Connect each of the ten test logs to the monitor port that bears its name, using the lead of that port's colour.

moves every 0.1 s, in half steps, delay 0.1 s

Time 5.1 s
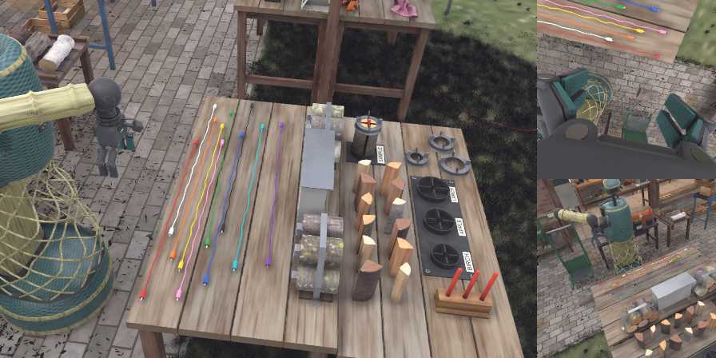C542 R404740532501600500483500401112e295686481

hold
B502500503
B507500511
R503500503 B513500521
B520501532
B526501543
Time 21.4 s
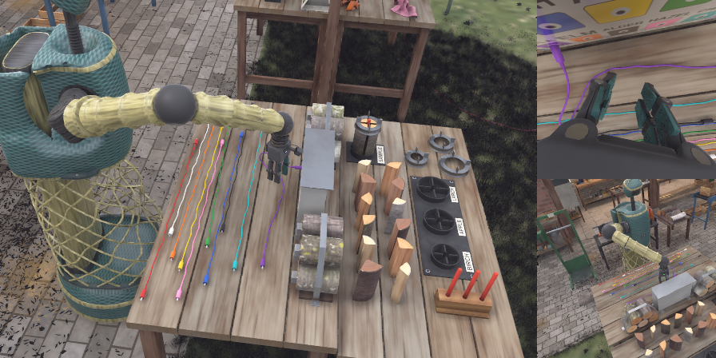C542 R523819608501600499439500421065e441699541

R485500369500558500500e450492439
R485500369500558500500e449494443
R485500369499558501500e450498448
R487500370499558501500e450500450
R487500370499558501500e453502453
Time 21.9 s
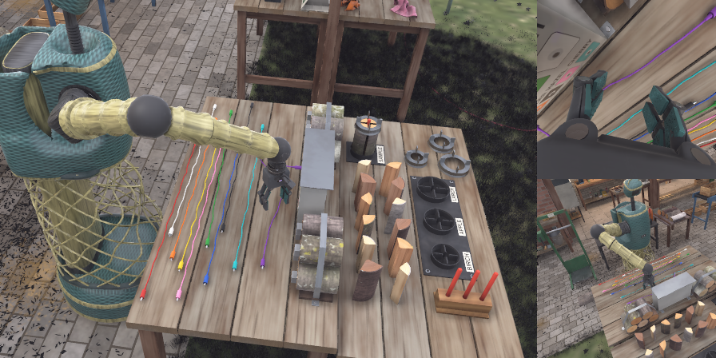C542 R520819572501600500406500465070e427698524

R487502373499556501500e455504457
R489502386500546500500e463506464
R490506406500532500500e471510469
R494512438499518501500e485510481
R495516466e498512490
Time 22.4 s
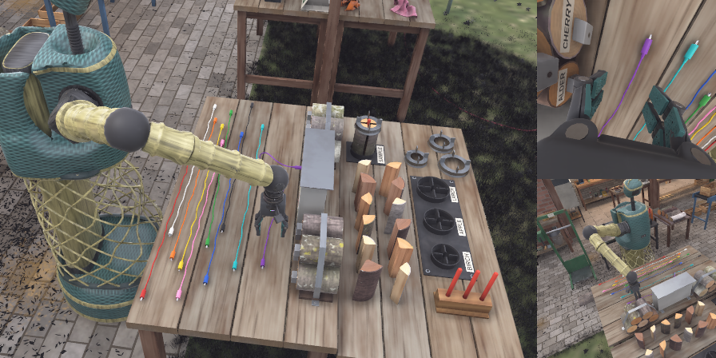C542 R518820542500600501400500506070e418701514

R501510487497502500500
R501502499
hold
hold
hold
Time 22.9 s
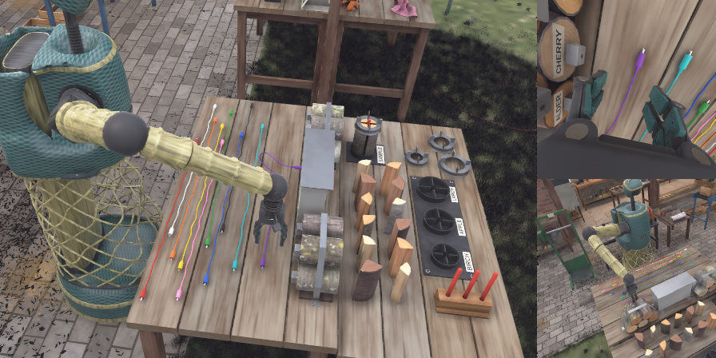C542 R518822539500600500400500508070e419701514

hold
hold
R499498504
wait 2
R500498500
hold
R496504499500500500460
R490516496500500500460
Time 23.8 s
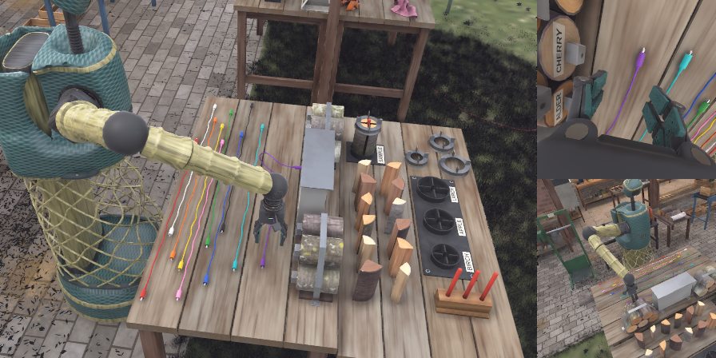C542 R518822539500600500400500508070e418701514

R486532495500498500460
R484546494500498500468e504520490
R487552494e506524490
R490552496e510522495
R494542497
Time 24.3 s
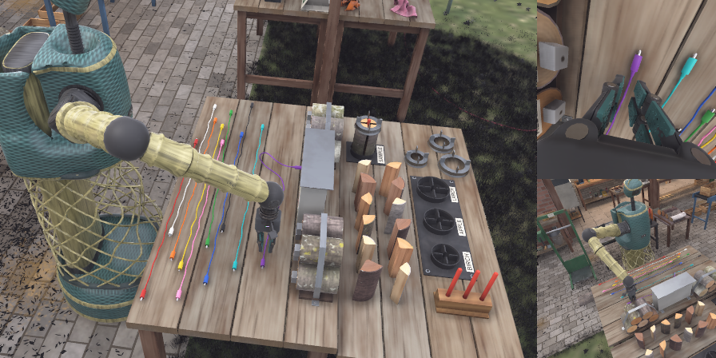C542 R514833537500600500400500507020e420706513

R497530500
R499520501
R499514501
R499510501
hold
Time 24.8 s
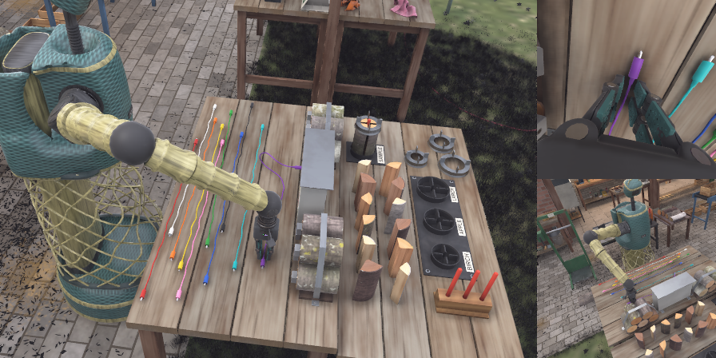C542 R514840537500600500400500507020e423708513

R499502501500500500481
hold
hold
hold
hold
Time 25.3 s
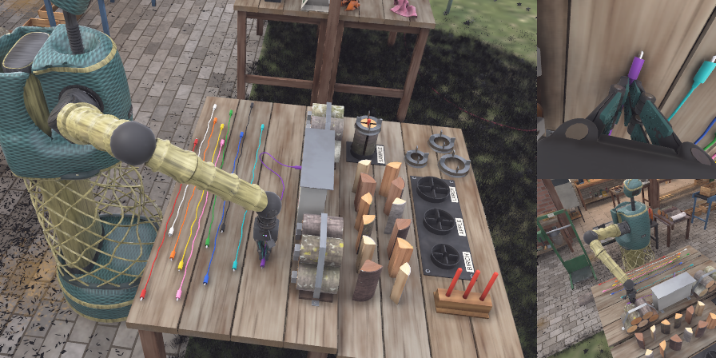C542 R514841537500600500400500507006e423708513

hold
R501482501
R501462501500496500500e483488492
R501446501500476500500e472488486
R500440500500456500500e468490482
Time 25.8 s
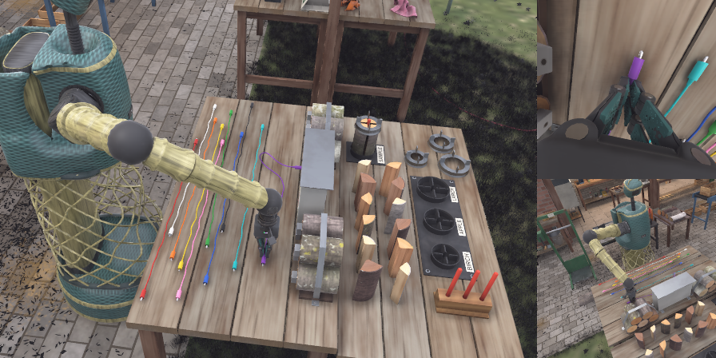C542 R514834537500600500400500500006e419707512

R499442499500444500500e468496479
R498446496500438500500e469500478
R497450492500436500500e469502478
R498448490500438500500e469504478
R495452485500438500500e469506478
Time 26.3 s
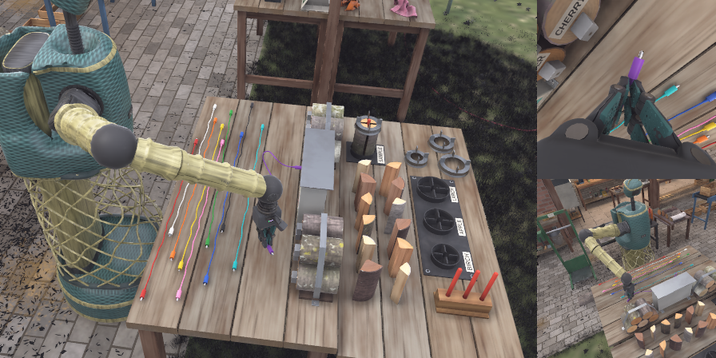C542 R514819535500600500416500446006e410706505

R495454482500438500500e469508478
R493458475500438500500e469514475
R493462469500436500500
R491468462500436500500
R492474461500438500500
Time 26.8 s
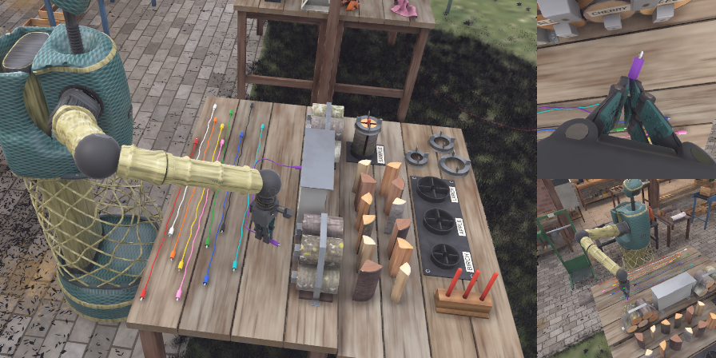C542 R512809527501600500461500408006e402710499

R505490461500448500500e489522485
R516508464500460500500e507524493
R521522476499476501500e518518500
R519522490
R511514499
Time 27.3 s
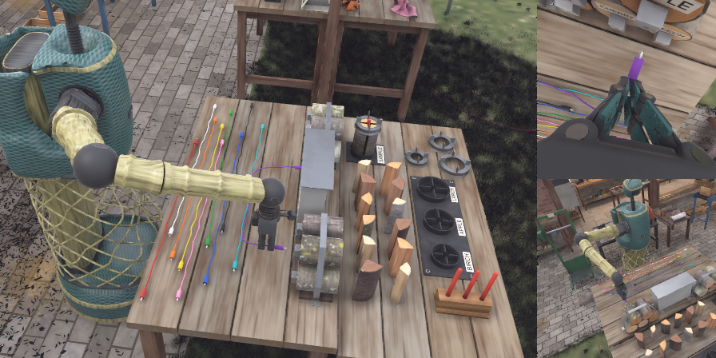C542 R516811519500600500491500400006e403714497

hold
hold
hold
R511498502500494500500
R521496503500488500500
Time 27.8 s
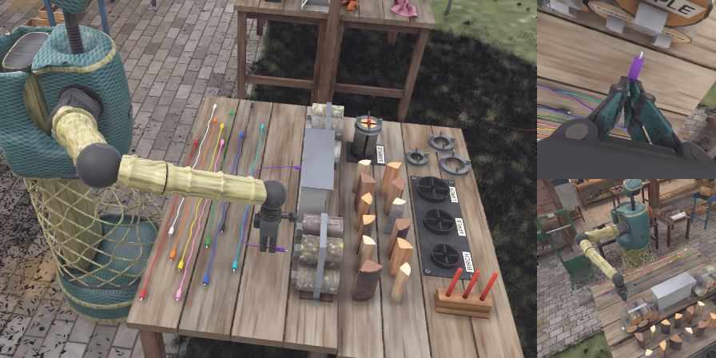C542 R517811519500600500492500400006e405715498

R523494502500490500500
R517498499
R515498498
R514498499
R516498501
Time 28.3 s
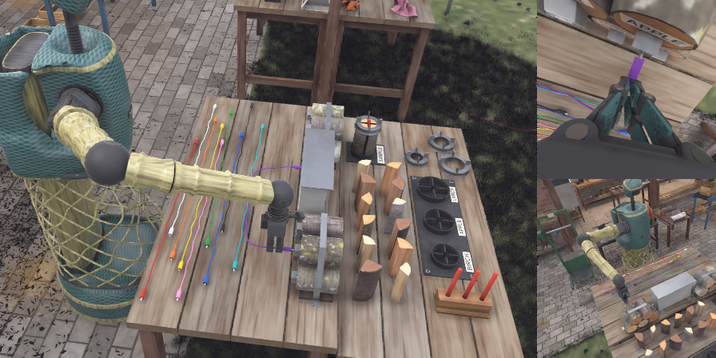C542 R522811519500600500497500400006e409714501

R516498501500500497500
R517498499
R520498499
hold
hold
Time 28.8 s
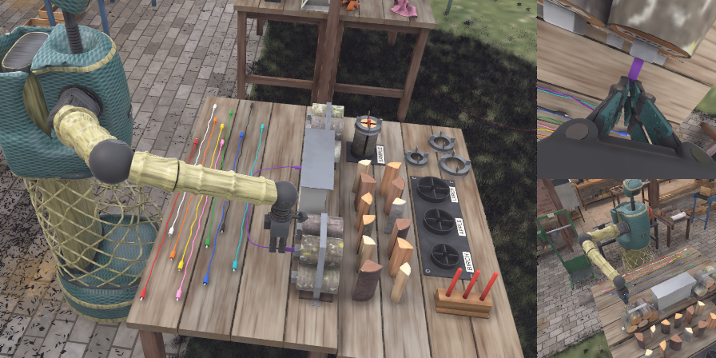C542 R523811519499600500497500400006e411715502

hold
R506498500
R501498501500500497512
R499498501
hold
hold
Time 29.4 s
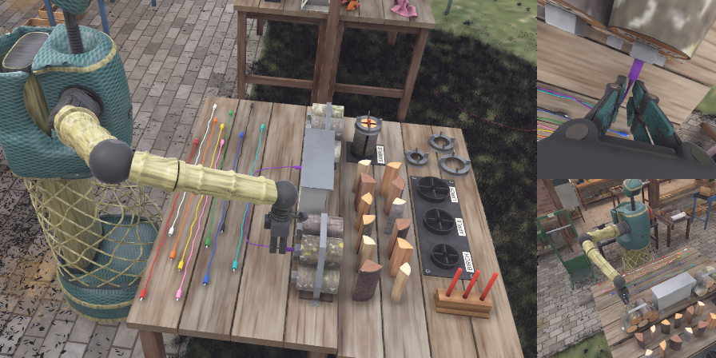C542 R524811519500600500497500400018e411714502

hold
R497498500
R496496502
R489486503e485500492
R478472507500502500500e475494489
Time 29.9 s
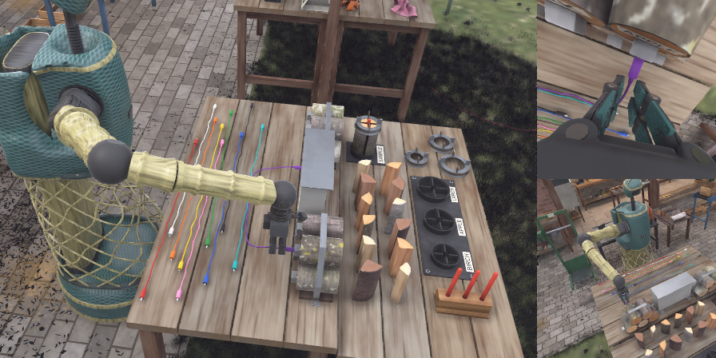C542 R523810519500600500497500400018e409714501

R461454516499512499500e457482485
R445448531499524499500e447474485
R439464553500540500500e456474490
R440488570500554500512e466472496
R445512577499560501500e480472504
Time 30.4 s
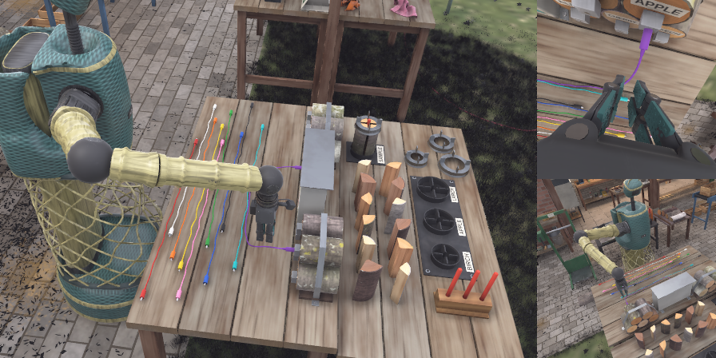C542 R510801527502600500474500404018e397708497

R448524579500562503500e491472510
R449530581501562501500e498474514
R448534579500562500500e504472517
R449536578500562500500e510468522
R451536576500562500500e517468526
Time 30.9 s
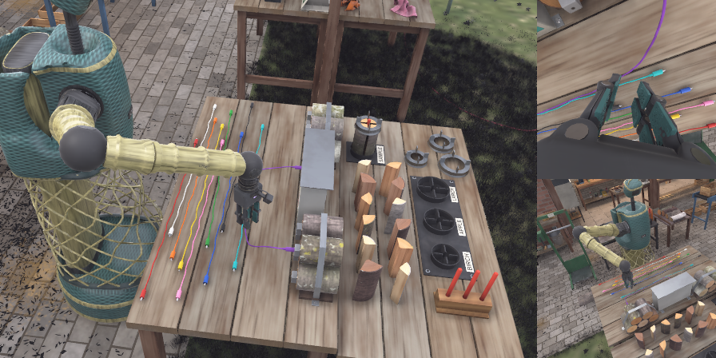C542 R496808547502600498425500434030e397700501

R451538576499562501500e523468531
R452540575501562501500
R453544573500562500500
R454548569500560500500e545468548
R461554562500550500500e548482543
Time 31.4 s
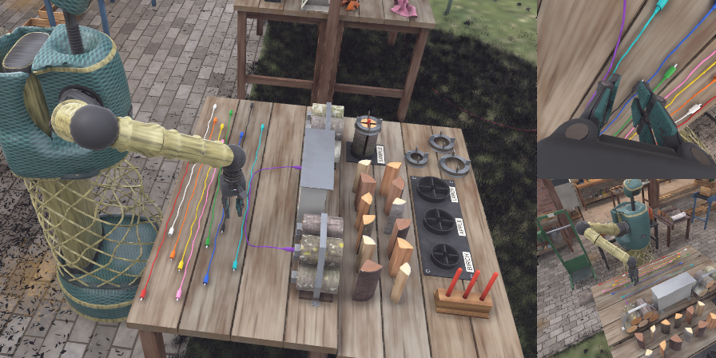C542 R482820567501600497401500486030e406690513

R469558547501538501500e549494538
R482550527501522501500e540504525
R495534509e525510509
R499518501e510510501
R500506500500500500500e501504499
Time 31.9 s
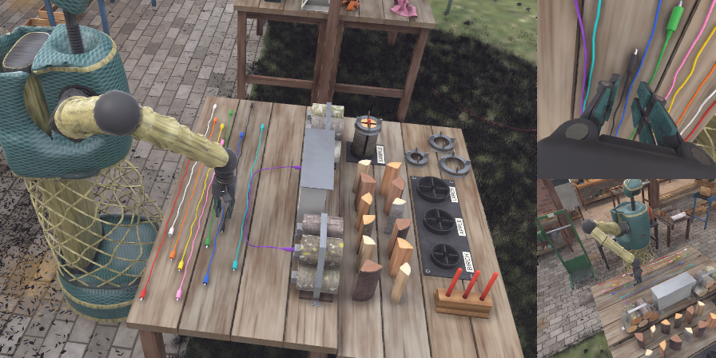C542 R477833576500600497400500509030e415690519

hold
hold
R504512498500500500490
R508526497
R507528498
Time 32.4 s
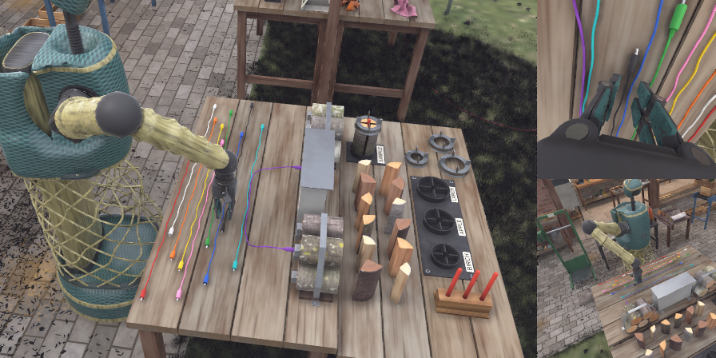C542 R477835575500600497400500509020e417692520

R506520500
R504510501e507510495
R508502500
R521500497
R530500497
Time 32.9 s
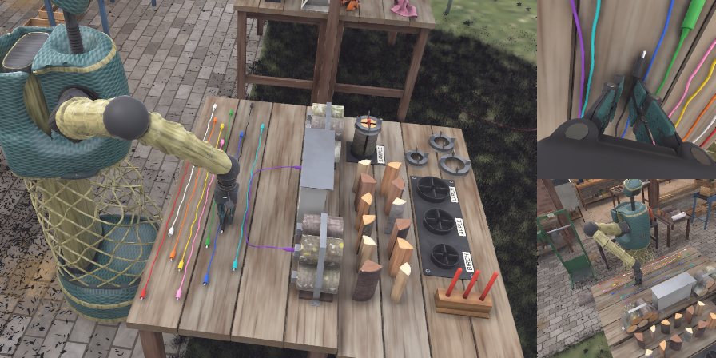C542 R480839575500600498400500509020e420694520

R523502499
R507502501
R493502502
R486504501
R489508501
